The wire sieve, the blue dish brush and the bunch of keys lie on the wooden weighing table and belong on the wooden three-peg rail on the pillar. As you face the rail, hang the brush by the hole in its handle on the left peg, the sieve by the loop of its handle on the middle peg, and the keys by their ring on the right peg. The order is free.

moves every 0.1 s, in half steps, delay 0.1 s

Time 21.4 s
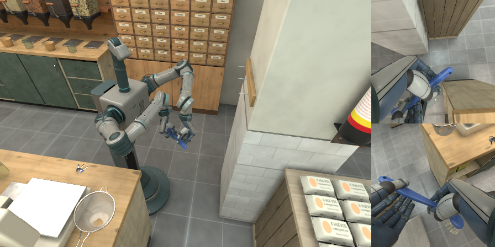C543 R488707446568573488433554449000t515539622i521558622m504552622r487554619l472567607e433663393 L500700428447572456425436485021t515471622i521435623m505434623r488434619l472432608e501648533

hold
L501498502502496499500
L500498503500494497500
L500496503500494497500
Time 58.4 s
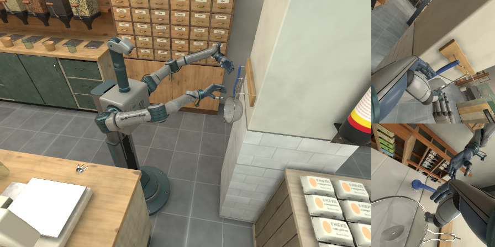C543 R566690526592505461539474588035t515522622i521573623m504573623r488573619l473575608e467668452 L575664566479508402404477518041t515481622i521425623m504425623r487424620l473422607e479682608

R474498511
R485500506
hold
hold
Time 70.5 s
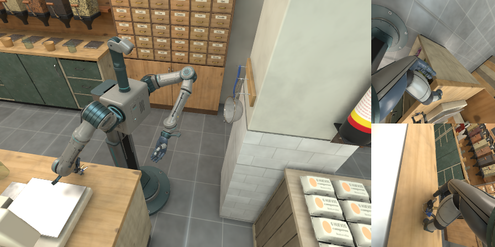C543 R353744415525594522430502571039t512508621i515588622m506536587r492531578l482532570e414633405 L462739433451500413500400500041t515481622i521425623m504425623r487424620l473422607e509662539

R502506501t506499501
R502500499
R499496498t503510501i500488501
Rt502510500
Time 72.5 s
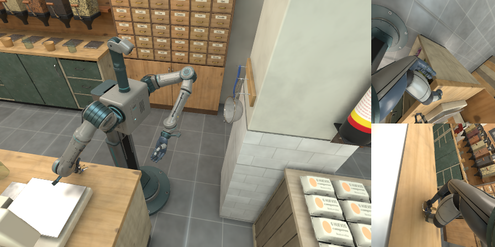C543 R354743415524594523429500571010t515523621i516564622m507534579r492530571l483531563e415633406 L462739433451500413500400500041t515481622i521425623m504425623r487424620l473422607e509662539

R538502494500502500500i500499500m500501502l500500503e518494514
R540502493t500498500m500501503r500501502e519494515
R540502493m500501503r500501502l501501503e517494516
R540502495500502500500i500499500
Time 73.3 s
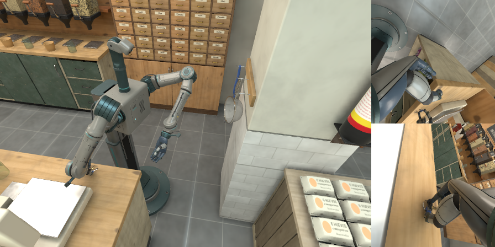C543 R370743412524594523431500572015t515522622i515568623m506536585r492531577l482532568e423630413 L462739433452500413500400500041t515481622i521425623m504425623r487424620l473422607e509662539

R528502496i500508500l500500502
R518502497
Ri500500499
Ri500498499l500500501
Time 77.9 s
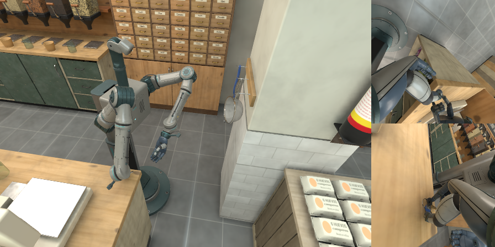C543 R421743409525594522434500575017t516522622i516571623m506537587r492532578l482532570e435628430 L462739433451500413500400500041t515481622i521425623m504425623r487424620l473422607e509662539

R505506519
R504504515t500501500i500502500
R503504510t500502500i499502499
Ri499502499
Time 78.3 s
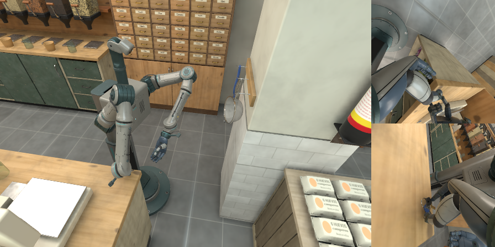C543 R422743413526594522434501575019t515520622i515572623m506537587r492532578l482532570e435627433 L462739433451500413500400500041t515481622i521425623m504425623r487424620l473422607e509662539

Rt500503500
R501504502
Rt500503500i500499501
hold
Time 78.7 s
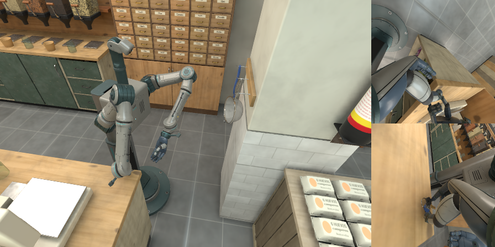C543 R422743413526594522434501575019t515521622i515573622m506537587r492532578l482532570e435627433 L462739433451500413500400500041t515481622i521425623m504425623r487424620l473422607e509662539

Rt501504499
R500496500e508502506
R499490498501500502500i500501500e511502511
R500490494t500501500i500502500e510504507
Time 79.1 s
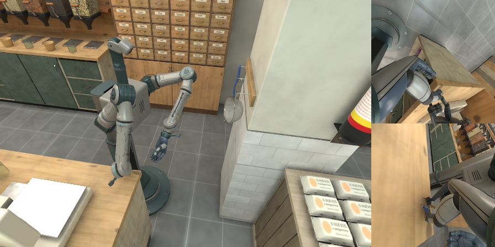C543 R422742413526594522434501575015t515524622i515572623m506537587r492532578l482532570e436627433 L462739433451500413500400500041t515481622i521425623m504425623r487424620l473422607e509662539

R500496494t500499501e505504503
Rt500498501e502502499
hold
Rt500499500
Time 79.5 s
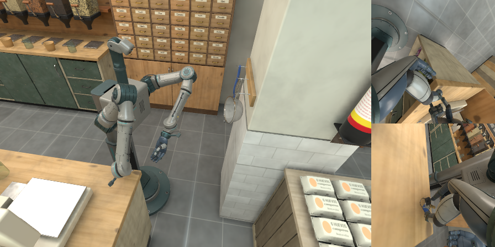C543 R422741412525594522434500575017t515523622i515574623m506537587r492532578l482532570e437628435 L462739433451500413500400500041t515481622i521425623m504425623r487424620l473422607e509662539

R502500493
R503498482
R503498474
R503498472
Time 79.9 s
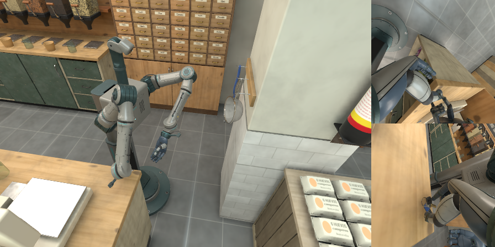C543 R422741410525594522434500575018t515522622i515574623m506537587r492532578l482532570e437628433 L462739433451500413500400500041t515481622i521425623m504425623r487424620l473422607e509662539

R503504481
R502510493
R500510500
R501508502
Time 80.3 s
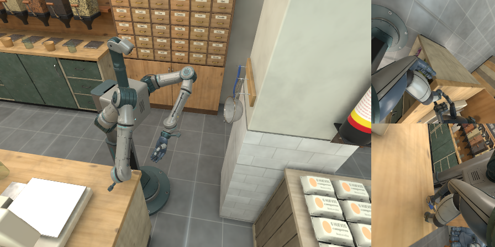C543 R423742406525594522434500575018t515522622i515575623m506537587r492532578l482532570e438629430 L462739433452500413500400500041t515481622i521425623m504425623r487424620l473422607e509662539

R501506504
R504506507
R505506509i501499500
R505506511
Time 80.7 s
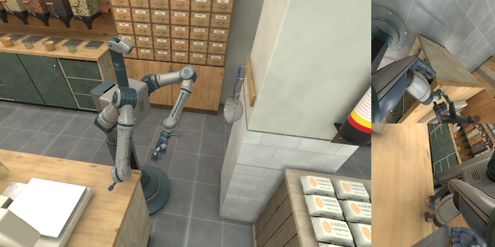C543 R423742407524594522434499575018t515522622i514575623m506537587r492532578l482532570e438630430 L462739433451500413500400500041t515481622i521425623m504425623r487424620l473422607e509662539

hold
Ri501496499
R502498501
R502490501
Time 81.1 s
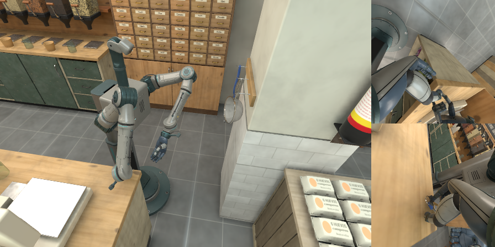C543 R423742408524594522434499575018t515522622i515574623m506537587r492532578l482532570e438629431 L462739433451500413500400500041t515481622i521425623m504425623r487424620l473422607e509662539

R500480500
R498474501i499501501
R500480500
R500492500i499501500
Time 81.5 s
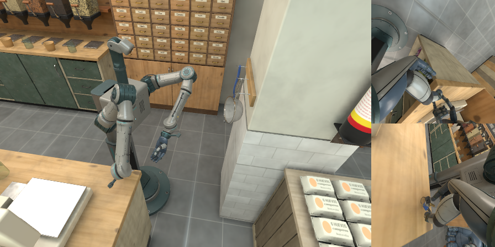C543 R423738409525594522434500575017t515522622i515572623m506537587r492532578l482532570e436627434 L462739433451500413500400500041t515481622i521425623m504425623r487424620l473422607e509662539

hold
hold
R501502496497502497500
R499504490495502495500
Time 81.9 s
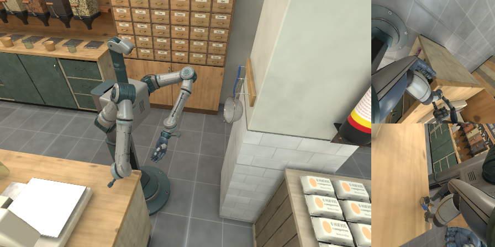C543 R423738408525594522434501575017t515522622i515572623m506537587r492532578l482532570e436627435 L462739433451500413500400500041t515481622i521425623m504425623r487424620l473422607e509662539

R497506488492504494500
R496508487492504492500
R497508488492504494500
R498510492495502495500
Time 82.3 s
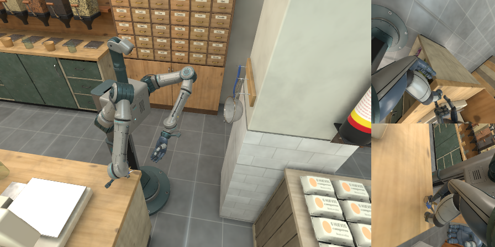C543 R423739405531594516436508577017t515522622i515572623m506537587r492532578l482532570e434626434 L462739433451500413500400500041t515481622i521425623m504425623r487424620l473422607e509662539

R500514494495502495500
R501516496
R499516498
R500514500i500501500
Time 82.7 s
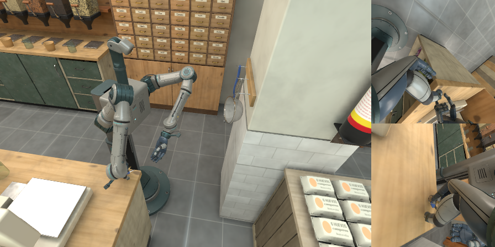C543 R423742404533594512437512577017t515522622i515572623m506537587r492532578l482532570e435627432 L462739433452500413500400500041t515481622i521425623m504425623r487424620l473422607e509662539

hold
R501506502
Ri501502500
Ri501503500
hold
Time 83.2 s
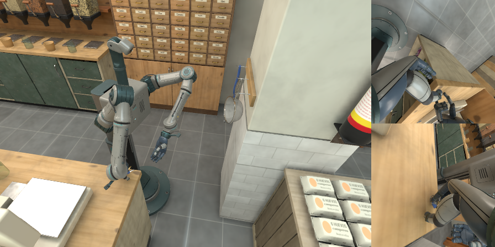C543 R423743404533594513437511577016t515522622i515571623m506537587r492532578l482532570e435627431 L462739433451500413500400500041t515481622i521425623m504425623r487424620l473422607e509662539

Ri501504500
hold
R502502501i501504500
R503500503
R502500508i501504500
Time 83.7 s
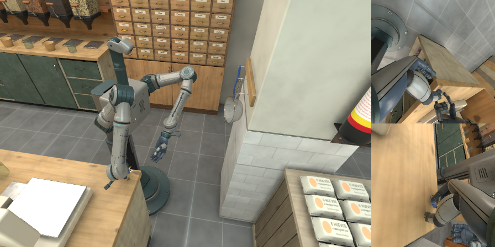C543 R423742404533594513437511577017t515522622i515572623m506537587r492532578l482532570e435627431 L462739433451500413500400500041t515481622i521425623m504425623r487424620l473422607e509662539

R505500509i500504500
R505500509
R504500507i499502500
hold
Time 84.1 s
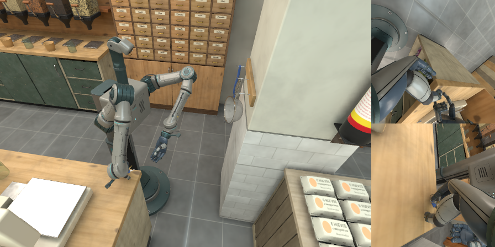C543 R424742406533594512437512577018t515522622i516575623m506537587r492532578l482532570e435627433 L462739433451500413500400500041t515481622i521425623m504425623r487424620l473422607e509662539

R501500502i499500500
Ri499498500
hold
Ri500498500
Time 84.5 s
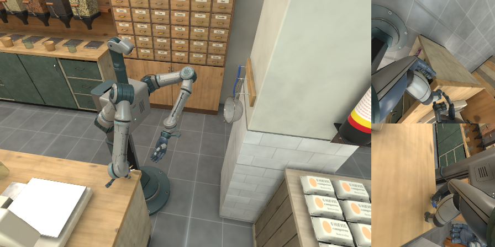C543 R424742406533594512437512577018t515522622i515574623m506537587r492532578l482532570e435626433 L462739433451500413500400500041t515481622i521425623m504425623r487424620l473422607e509662539

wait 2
R496500495
R495500491
R493502490
R493502491
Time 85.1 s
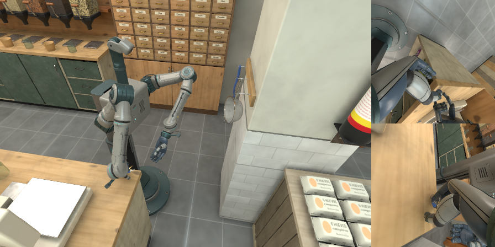C543 R423742405533594512437512577017t515522622i515573623m506537587r492532578l482532570e435627433 L462739433451500413500400500041t515481622i521425623m504425623r487424620l473422607e509662539

hold
Ri500499500
R503498503
R505494505
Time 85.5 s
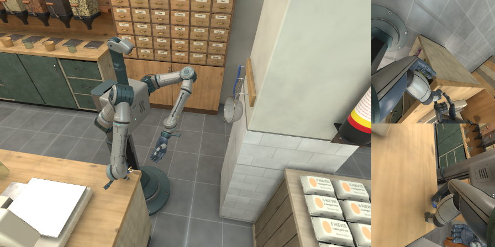C543 R422742404533594512437512577017t515522622i515573623m506537587r492532578l482532570e435627432 L462739433451500413500400500041t515481622i521425623m504425623r487424620l473422607e509662539

R503486503
R501476502
R500470500e504496530
R500472500e516502533
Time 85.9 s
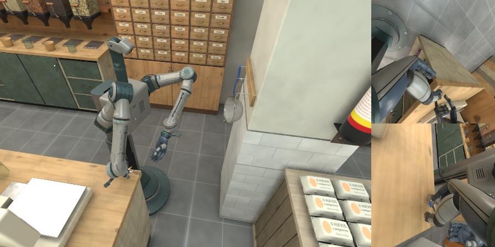C543 R423738405533594512437512577017t515522622i515572623m506537587r492532578l482532570e434625435 L462739433451500413500400500041t515481622i521425623m504425623r487424620l473422607e509662539

R501482502e514504521
hold
hold
hold
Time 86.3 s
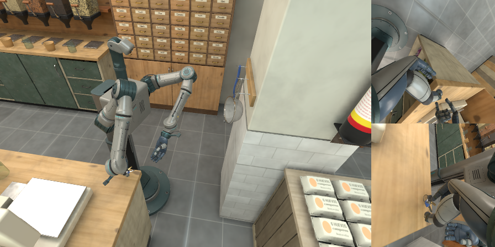C543 R423735405533594512437512577017t515522622i515572623m506537587r492532578l482532570e436626439 L462739433451500413500400500041t515481622i521425623m504425623r487424620l473422607e509662539

Li500499500
Lt500506501i501492500m500495500r500505498l500501500
Lt500517502i502482499m501485501r501521491l502513500
Lt500525500i502477497m501476500r502532479l505531491
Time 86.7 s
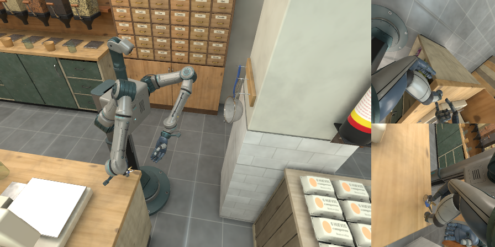C543 R423735405533594512437512577017t515522622i515572623m506537587r492532578l482532570e436626439 L462739433451500413500400500048t515484623i522420623m504422623r487428619l473424607e509662539

Lt501522499i502480496m502476499r503535466l507539475
Lt500514498r503523468l507530469
Lt500506499l504514473
Ll502504488
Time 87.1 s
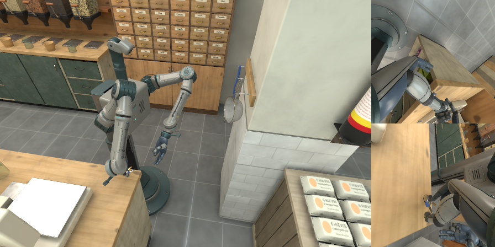C543 R423735405533594512437512577017t515522622i515572623m506537587r492532578l482532570e436626439 L462739433451500413500400500093t515509622i524397619m506396623r491467583l480466581e509662539

Lr500501498l502501496
R494494493 L492502500t500488500i500511503m500513500r500501499l502500497
R487484483 L475506501
R480476472 L461508501t500489500m500513500
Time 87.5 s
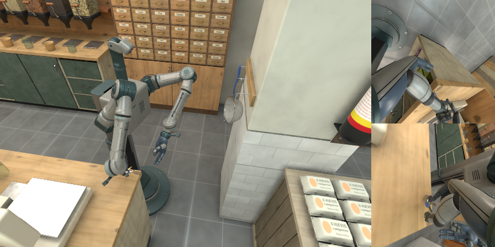C543 R422734404533594512437512577017t515522622i515572623m506537587r492532578l482532570e436626439 L461739433452500413500400500086t515503622i524402621m506402623r491469578l481468572e509662538

R474472468 L454510500t500489500i500512502m500512500l501500499
R472468466e493500491 L452510501t500489500i500520501m500512500
R472468466e508508492 L452510501t500491500m500512500
R474468466e509508489 L452510501t500493500i500511500m500512500
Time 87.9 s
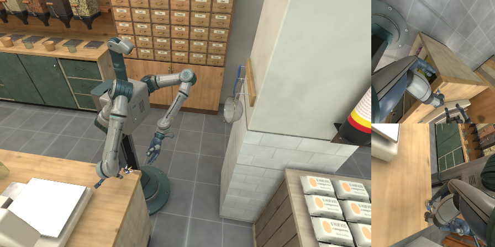C543 R417728397533593512437512577017t515522622i515572623m506537587r492532578l482532570e434625437 L451741433451500413500400500055t515490622i524421623m506418623r491469578l481468571e509663533

R476470465e498502486 L451512501t500495500i500505500m500510500
R477474469 L451512501t500494500i500504500m500505500
R478478475 L452510501502500499500t500492500m500503500
R485484485 L451510501t500499500i500501500m500501500
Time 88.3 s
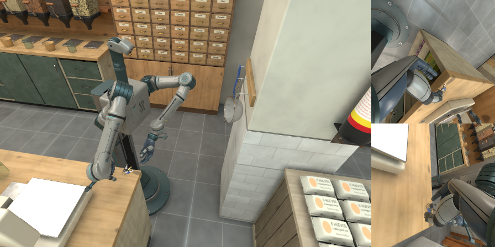C543 R412722391533593512437512577017t515522622i515572623m506537587r492532578l482532570e433626434 L440743433451500413500400500038t515482622i524429623m506429623r491469578l481468571e507665525

R494494493 L452510501500502500500t500497499i499503500m500504500r500500498l501500499
L457510502t500495499i500501500m500501500r500500499l501500500
R502500499 L467508501i500501500m500501500l501500500
L478506502t500497500i500499500m500498500r500500501
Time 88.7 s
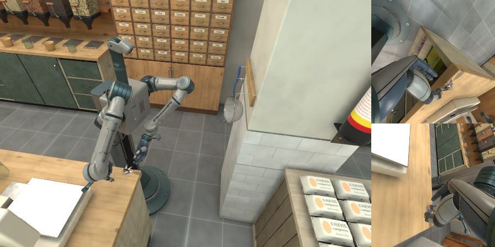C543 R410720389533594512437512577017t515522622i515572623m506537587r492532578l482532570e432625433 L430746433451500413500400500031t515477622i524431623m506431623r491469577l482468570e504667516

L490502501
Lm500499500
hold
hold
L491498490500496500500t500498500i500501500m500501500r500500499
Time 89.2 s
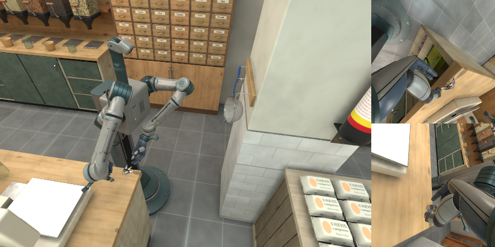C543 R410720389533594512437512577017t515522622i515572623m506537587r492532578l482532570e433625433 L428746433451500413500400500030t515475622i523430623m506430623r491469578l482468571e503667514

L479496479500492500500t500493498i500504499m500504499r500501497l501500498e478490467
L478496475t500498500i500501500m500501500r500500499l500499500
L483498478500496500500t500495499i500503500m500503499r500500498l501500499
L486498479t500501500i500498500m500500501r500500501l500500501
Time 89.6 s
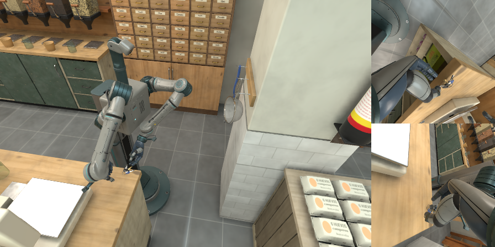C543 R410720389533594512437512577017t515522622i515572623m506537587r492532578l482532570e433626434 L425745429454500411500400500024t515471621i523433622m506432622r492469577l482468569e500666509

L488498480t500495499i500502499m500503499r500501498l501500499
L491500482t500503501i500499500m500499500r500500501l500499501
L491500484m500499500
L495500489m500498501
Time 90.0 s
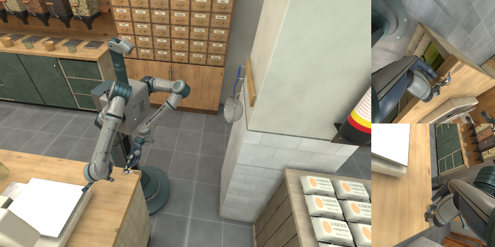C543 R410720389533594512437512577017t515522622i515572623m506537587r492532578l482532570e432625434 L423745425455500411500400500022t515470621i524433622m506433622r492469577l482468569e497667504

hold
hold
L498500499502498499500
L496500495t500495500i500503500m500505500
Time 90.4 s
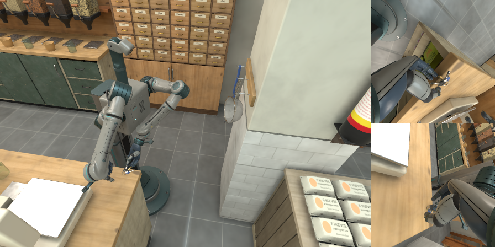C543 R410720389533594512437512577017t515522622i515572623m506537587r492532578l482532570e432625434 L422745424455500411500400500026t515473622i523432623m506432623r492469578l482467570e496667504

hold
Li500503500m500505500
Lt500496500i500505500m500505500
Lm500505500
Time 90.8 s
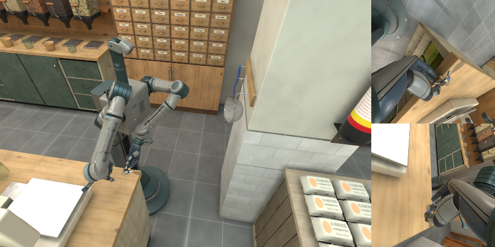C543 R410720389533594512437512577017t515522622i515572623m506537587r492532578l482532570e432625434 L422745424455501410500400499018t515468622i524433623m506437623r492469578l482467570e495666503

Lt500497500i500507499m500505500
Lt500497500i500507499m500505500
Lt500497500m500505500
Lt500497500i500504499m500505500
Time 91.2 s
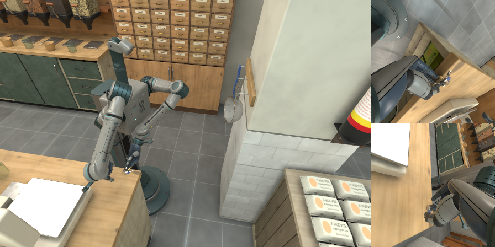C543 R410720389533594512437512577017t515522622i515572623m506537587r492532578l482532570e432625434 L422745424455501410500400499009t515465622i524438623m506443623r492469578l482467570e495666503

Lt499496500i500505499m500504500
Li500504499
Lt500501500i500501500m500501499
Li500504499m500501499
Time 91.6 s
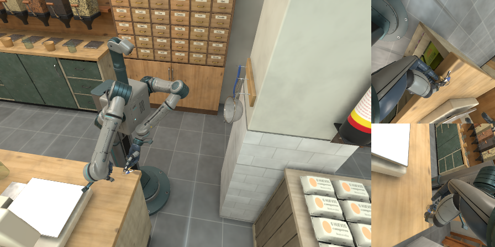C543 R410720389533594512437512577017t515522622i515572623m506537587r492532578l482532570e432625434 L422745423455501410500400499002t515462622i524442622m506447624r492469578l482467570e495666503

Li500505499
hold
Lt500494499m500503499
Lt502484494i498505498m499508496r500501497l501501498
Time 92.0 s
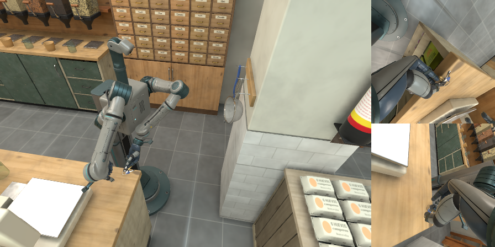C543 R410720389533594512437512577017t515522622i515572623m506537587r492532578l482532570e432625434 L422745423455501410500400499002t515463622i524446621m506447623r492469578l482467570e495666503

Lt503475488i497510496m498513493r500501496l502501496
Lt503479490i498508497r500501496
L500502500t502483492i499504498m497512494r500501496l502501496
Lt502481491m496514492r500501496l501501496
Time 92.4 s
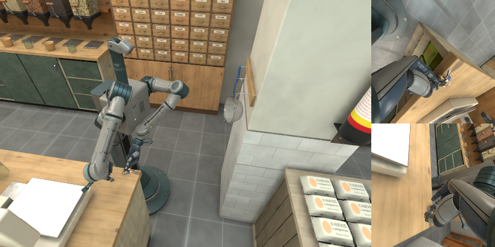C543 R410720389533594512437512577017t515522622i515572623m506537587r492532578l482532570e432625434 L422745423455500410500400500000t516459621i522454618m509447623r492470575l483468567e495666503

Lt502480490i500502499m497515491r500501496l501501496
Li499503499m501510495r500501496l501501496
Lt502488495i499503500m500507497r500501496l501500496
Lm500508497r500501496
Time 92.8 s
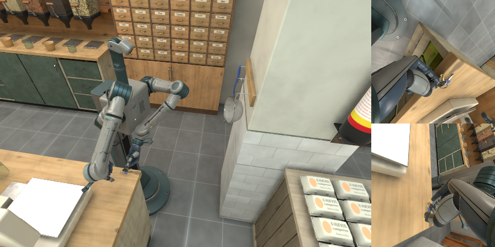C543 R410720389533594512437512577017t515522622i515572623m506537587r492532578l482532570e432625434 L422745423455501410500400500000t515454619i523451619m505451621r492471571l484470562e495666503

L500498500r500501496l500500498
L500492500t502488494i499505498m499508496r500500496l500500498
L500484500t502484492i498507497m498508495l500499499
L501478502t503482491i498509496m498509494r500500497
